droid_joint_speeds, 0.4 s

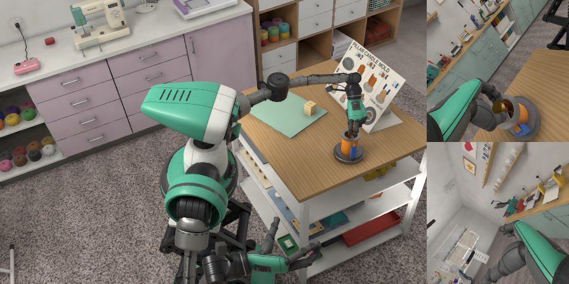R joints -1 39 67 136 -83 68 -97, 351 -363 513, 53 85 9, 85 -52 -4, 96, tips 15 -12 123, 21 106 124, 4 106 125, -13 107 122, -28 104 102. L joints 95 50 -100 36 135 -87 -99, 560 435 157, 0 1 -100, -17 99 1, 21, tips 15 -28 124, 23 -62 125, 5 -65 125, -10 -43 56, -22 -42 51. Torso joints 261. Base. Camera 368 -942 1369, -23 71 -67, 97 18 -14

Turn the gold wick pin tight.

[0.00, 0.00, 0.00, 0.00, 0.00, 0.00, 0.00, 0.00, 0.000, 0.000, 0.000, 0.000, 0.000, 0.000, 0.000, 0.000, 0.000, 0.000, 0.000, 0.000, 0.000, 0.000, 0.000, 0.01, 0.03, 0.00, 0.06, -0.01, 0.02, 0.02, 0.94, 0.000, 0.000, 0.000, 0.000, 0.000, 0.000, 0.000, 0.000, 0.000, 0.000, 0.000, 0.000, 0.000, 0.000, 0.000, 0.000, 0.000, 0.000, 0.000]
